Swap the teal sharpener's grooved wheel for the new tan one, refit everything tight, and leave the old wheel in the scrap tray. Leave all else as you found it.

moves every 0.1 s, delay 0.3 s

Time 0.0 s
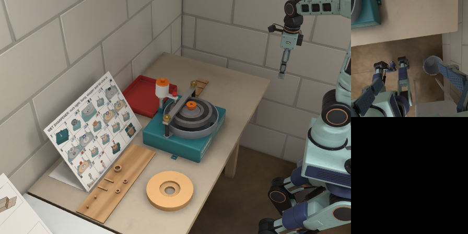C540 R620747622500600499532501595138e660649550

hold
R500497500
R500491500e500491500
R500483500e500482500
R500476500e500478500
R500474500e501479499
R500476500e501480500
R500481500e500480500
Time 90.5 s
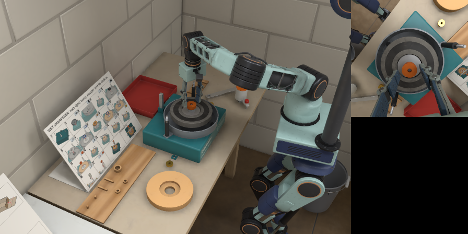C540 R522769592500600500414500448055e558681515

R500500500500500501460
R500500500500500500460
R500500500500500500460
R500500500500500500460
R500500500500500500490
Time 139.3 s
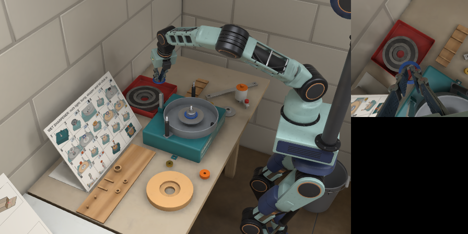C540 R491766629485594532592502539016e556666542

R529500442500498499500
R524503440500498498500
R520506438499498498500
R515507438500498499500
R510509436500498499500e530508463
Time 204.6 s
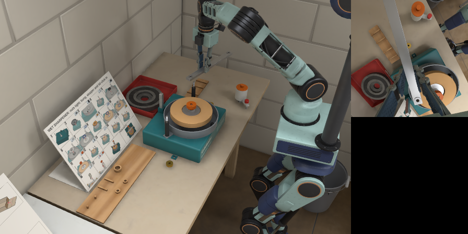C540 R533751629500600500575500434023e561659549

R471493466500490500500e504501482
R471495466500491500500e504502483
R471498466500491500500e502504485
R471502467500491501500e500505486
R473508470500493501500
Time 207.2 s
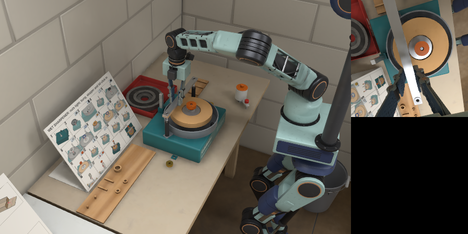C540 R506762587500600500590500456023e563665526

hold
hold
R500502500
R500506500
R500508500
R500508500
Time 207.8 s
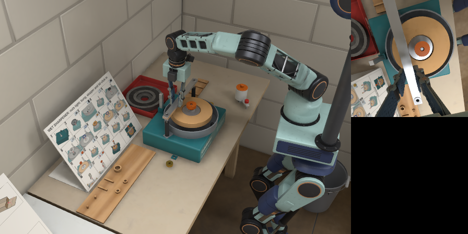C540 R506763587500600500590500456023e563666526

R500508500
R500508500
R500508500
R500507500
R500504500
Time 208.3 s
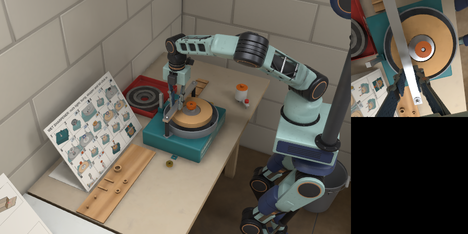C540 R506768587500600500590500456023e561667526

hold
hold
R500501500500500500513
hold
hold
hold
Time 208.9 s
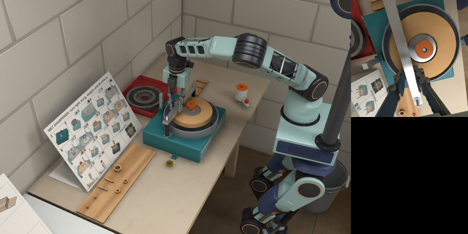C540 R506770587500600500590500456023e561668526

R500492500500499500500
R500478500500497500500e507492499
R499469493500487500506e513486498
R497468481500473500500e519481497
R495477469500460500500e521481496
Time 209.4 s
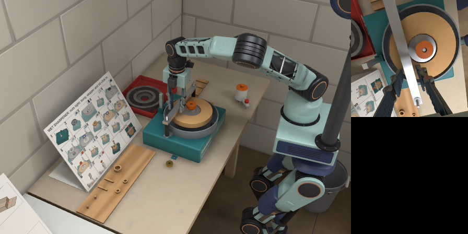C540 R506768587500600500590500457036e562667526

R493491458500450499500
R492504452501445499500
R492511450501444500500
R493516453500445500500e507496497
R492521454499443500500e501501497
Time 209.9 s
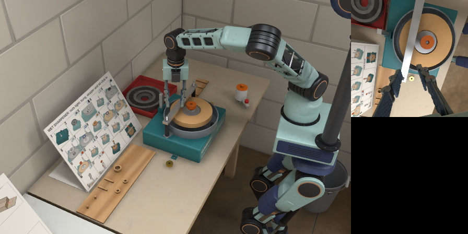C540 R504757572500600500597500524042e573657524

R493529462500444500500
R495537469500443500500
R497543481500445500500
R498547492500446500500e480512510
R500548499500451500500e478514511
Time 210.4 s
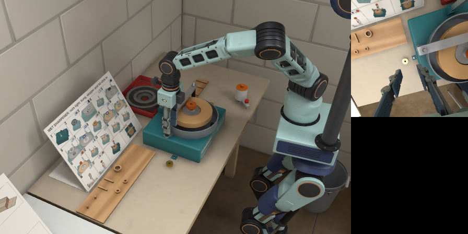C540 R500769548500600501526499597042e572658524

R501544501499461500500e480515511
R501537501499474500500
R500527500500488500500
R500516499500496501500
R500507500
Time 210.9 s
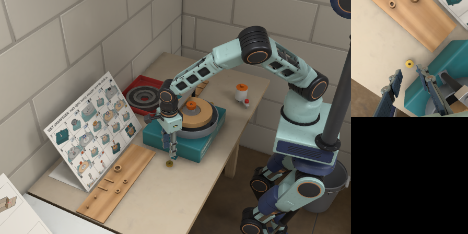C540 R499794545501600500443500582042e561666529

hold
hold
R500499500
R500505500
R500516500
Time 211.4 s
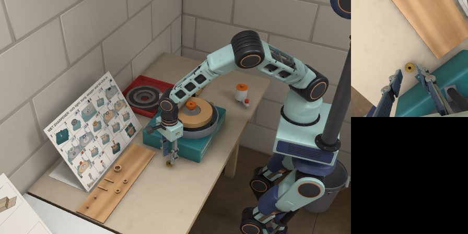C540 R499800545500600500437500578042e560668529

R500522500
R500520500
R500513500
R500506500
hold
hold
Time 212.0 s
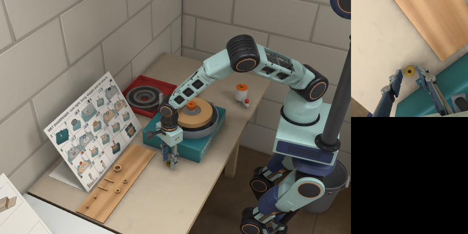C540 R499808545500600500438500578042e556673529

R500500500500500500460
R500500500500500500460
R500500500500500500460
R500500500500500500466
hold
hold
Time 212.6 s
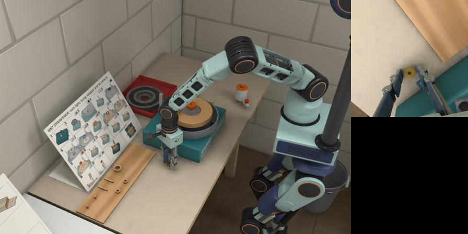C540 R499809545500600500438500578029e555673529

hold
hold
R500486500500496500500
R500472501500489500500
R500462502500474500500e515475508
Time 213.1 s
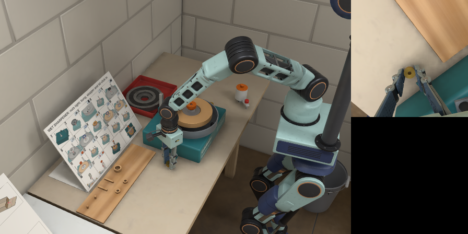C540 R499809545500600500438500578028e555673529

R501459503500460499500
R500457505501452499500
R500457508501449500500
R500457510500448500500e518476524
R500458513500448499500e517479523
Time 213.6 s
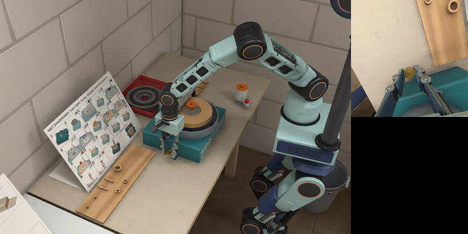C540 R499790546500600500406500533028e563660536

R500460516501448499500e516482524
R500461519501449500500e516483525
R501464521500450500500e514486524
R501468523500453499500
R501474524500462499500
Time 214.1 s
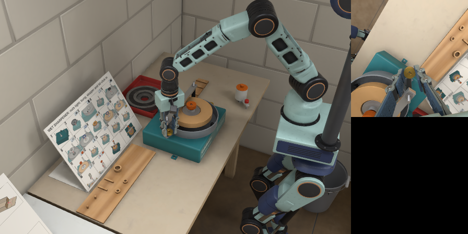C540 R499767554499600500420500441028e573649549

R501481522500473500500
R500491517500484500500
R500500511
R500504506501499500500
hold
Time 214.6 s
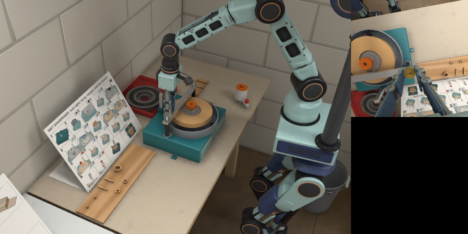C540 R500755565500600500469499405028e578644559

hold
R500500499500500500500
hold
hold
hold
hold
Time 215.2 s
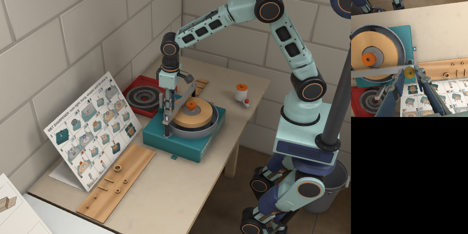C540 R500756567500600500470500404028e577645559

hold
R494506502500501500500
R490512504
R492514503500501500500
R497512501e493505507
R500510500e496503506
R500510500
R500509500
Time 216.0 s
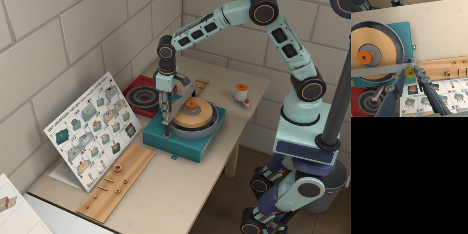C540 R497761568500600500469500405028e573648560

R500508500
hold
R500502500
hold
hold
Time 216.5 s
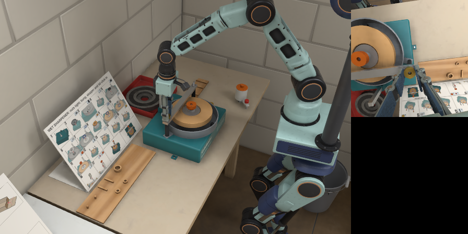C540 R497765568500600500469500405028e571649561

R500501500499525500500
R500501500499550500500
R500501500500560500500
R500501500500560500500
R500501501499560500500
R500501501499560500500
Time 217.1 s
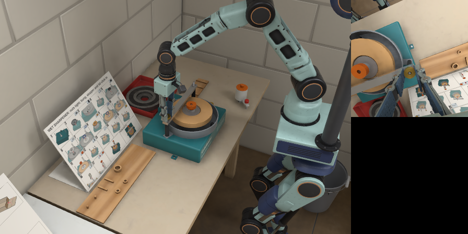C540 R497765568500600500429500429028e571649557

R501501501500559500500
R501501501500560500500e499503481
R501501501500560500500
R502501501500560500500
R502501501500560500500
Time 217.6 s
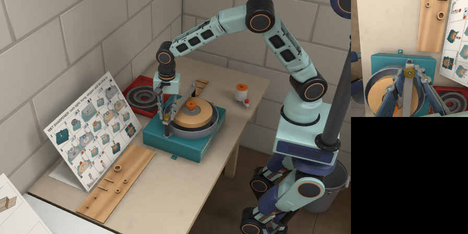C540 R497765568500600500406500534028e570650550

R502501500500559499500e497507481
R502501500500560499500
R503501500499559499500
R503500500499560500500e497509480
R503500499499559500500
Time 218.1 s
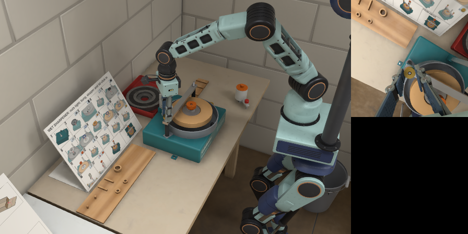C540 R496766568499600500490500599028e569653540

R502500499499559499500
R502500499499560499500
R502500499499560500500e497513480
R502500498500559500500
R502500498500559500500
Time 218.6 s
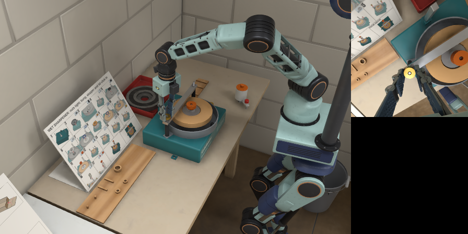C540 R497766568500600500586500552028e567659531

R502500498499560500500
R501500498499559500500e496517481
R501500498500559500500
R501500498500559500500
R501500499500559500500
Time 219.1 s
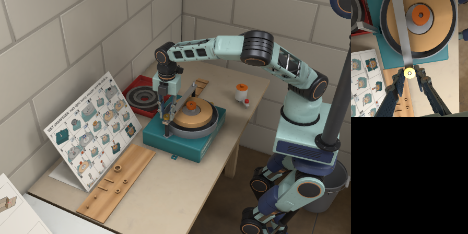C540 R497766568500600500584500445028e565667521

R501500499500560500500e496519485
R501500499500555500500
R500500499500535500500
hold
hold
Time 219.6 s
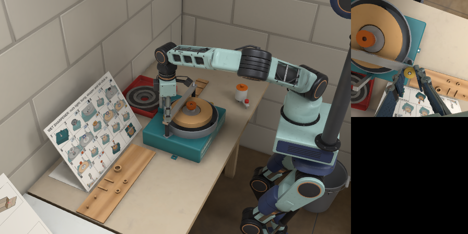C540 R497766568500600500488500401028e563676513

hold
R501500500500500500514
hold
R500500500
hold
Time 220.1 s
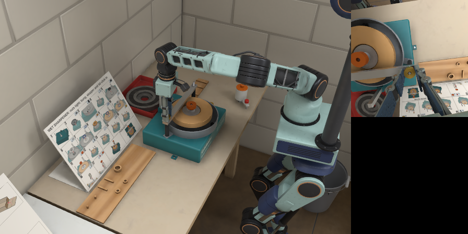C540 R497766568500600500468500405029e563677513

R500500500500487500500
R500500500500463500500e502491506
R500500501500447500500
R500500501500442500500
R500500500500441500500e504483514
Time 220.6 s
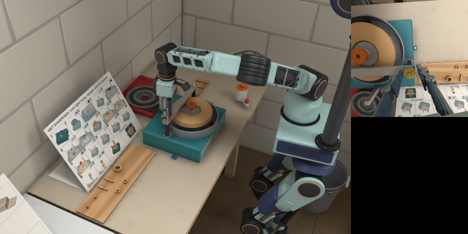C540 R497766568500600500493500400042e563675514

R500500500500442500500
R500500500501442500500
R500499500501441500500
R500499500500442500500e503487515
R500499500500441499500
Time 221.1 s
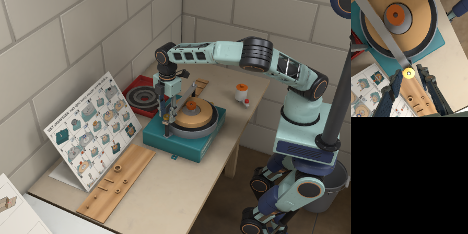C540 R497766568500600500586500449042e566665522

R500500500500441500500
R500500500500442500500
R500500500500442500500e503490517
R499500500501442500500
R500500500501441500500
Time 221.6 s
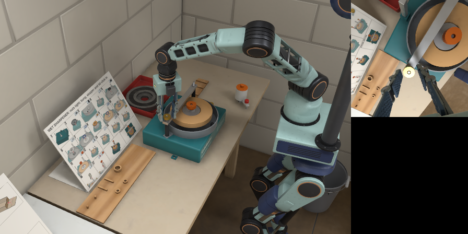C540 R497766568500600500585500553042e568658532

R500499500500442500500
R500499500500443499500e502493517
R500500500500442500500
R500501500500441500500
R500500501500442500500e502495514
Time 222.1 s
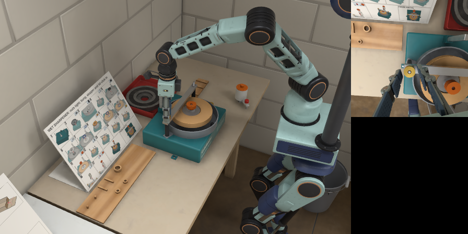C540 R497765568500600500491500600042e569653541

R500500500501442500500
R500500499501442500500
R500499500500455500460
R500499500500478500460
R500500500500494500460
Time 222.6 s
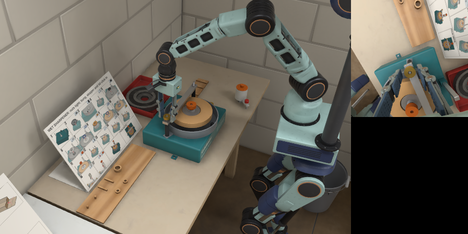C540 R497766568500600500407500536042e570650550

R500500500500500500467
hold
hold
R501501500500513500500
R501501500500537500500
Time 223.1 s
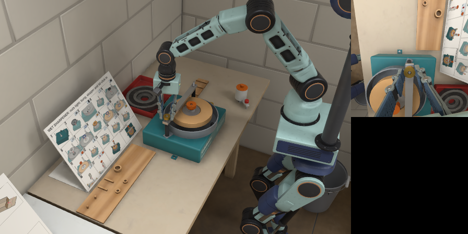C540 R497765568500600500401499517029e570650552

R501501500499553500500e498505483
R501501500499559500500
R501501499500559499500
R501501499500559499500
R501501499499559500500
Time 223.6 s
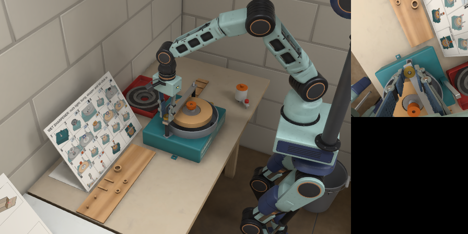C540 R497766568499600500435500576028e570651546

R501501499499560500500e497508480
R501501499499559500500
R501501499500559499500
R501501499499559499500
R501501499499559500500e497512480
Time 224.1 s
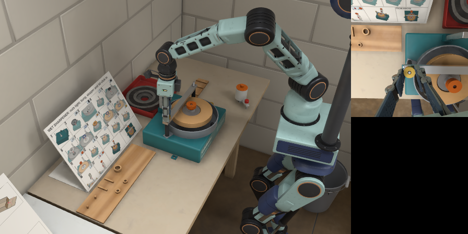C540 R497766568499600500538500592028e569655537

R501501499500559500500
R501501499500559500500
R501501500500558500500e496514481
R502501500500559500500
R502501499500559500500
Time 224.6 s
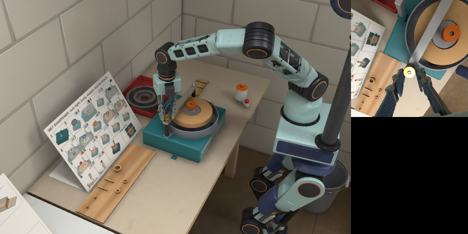C540 R497766568500600500600500507028e567661527

R502501499500558500500e496518482
R502501499500559500500
R502501499500559500500
R502501499500559500500e496519485
R502501499500559500500
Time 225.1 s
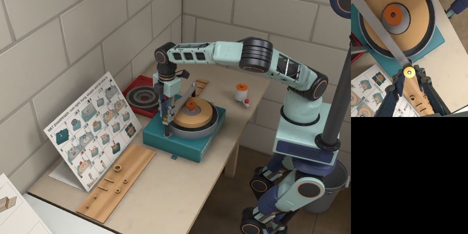C540 R496766568500600500551500414028e564670518

R502501499500545499500
R502501499500523499500
hold
hold
R502501499500499500514
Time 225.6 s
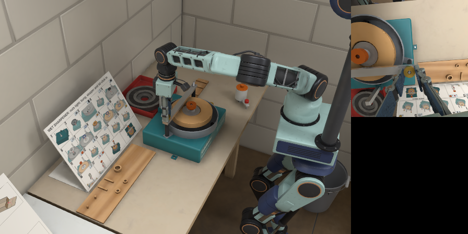C540 R496766568500600500468500405028e563677513

hold
hold
R500500500500500499500
R500500500500496499500
R500500500500475500500e500495503
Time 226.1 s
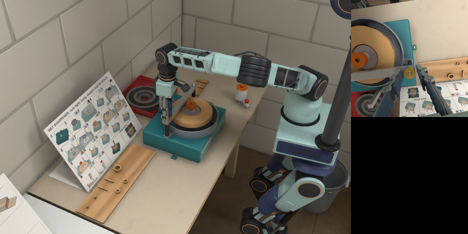C540 R497766568499600500468500405042e563677512

R500500500500454500500
R500500500500444500500
R499499501500442500500e504483514
R500499500500442500500
R500500499500442500500
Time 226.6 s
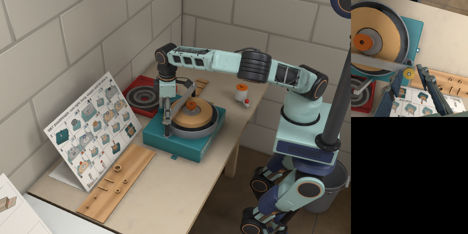C540 R497766568500600500526500403042e564672516

R500500500500442500500e504486515
R500500500500441500500
R500500500501442500500
R500499501501441500500
R500499500500442499500e502488517
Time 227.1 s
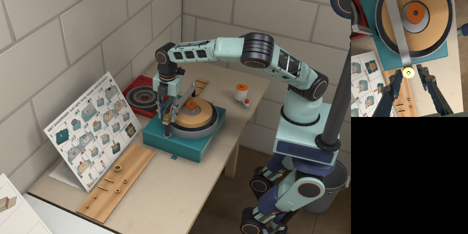C540 R497766568500600500598500479042e566664524

R500500500500442499500
R500500500500442500500
R500500501500441500500e503490517
R500500500500442500500
R500500499500443500500
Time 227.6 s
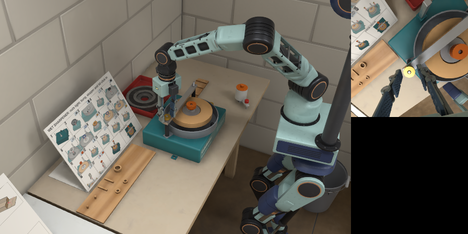C540 R497766568500600500562500578042e568656534

R500499500500442500500
R500499501500441500500e503495516
R500500500500442500500
R500500500501443500500
R500500501501442500500
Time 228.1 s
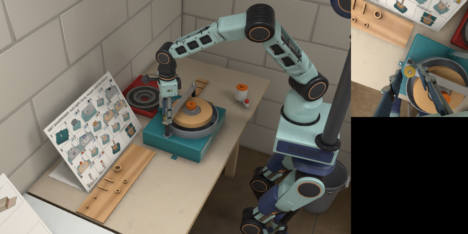C540 R497766568500600500458500591042e569652544

R500500500500446500460
R499500500500466500460
R500500500500488500460e499500500
hold
hold
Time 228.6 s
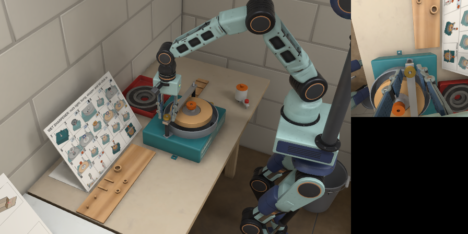C540 R497766568500600500402500519030e570650552

hold
R501500499500504500500
R501500499500525500500
R501500499499547500500
R501500499499557500500
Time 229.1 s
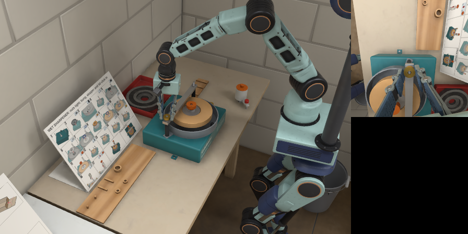C540 R497766568500600500402500519029e570650551

R501500499499560500500e497506481
R500500499500559500500
R500500499500559500500
R500500499499559500500
R500500500499558500500e496509482
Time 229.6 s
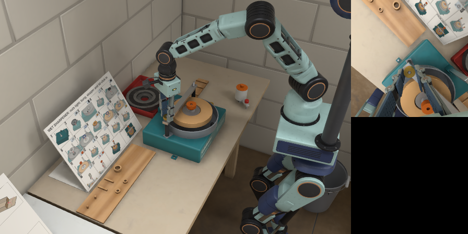C540 R497766568499600500463500593029e569652543

R500501500499558500500
R500501500499559500500
R500501500499558500500
R500501500500559500500e496513480
R500501500500559500500
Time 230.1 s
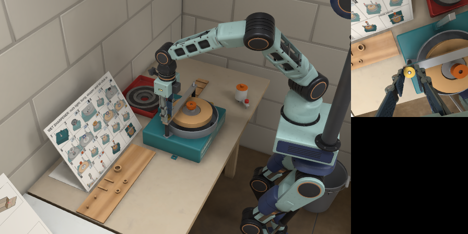C540 R497766568500600500567500575028e568657534

R500501500500558501500
R500501500500559501500e497515481
R500501500500558500500
R500501500500559500500
R500501500500558500500e496517483
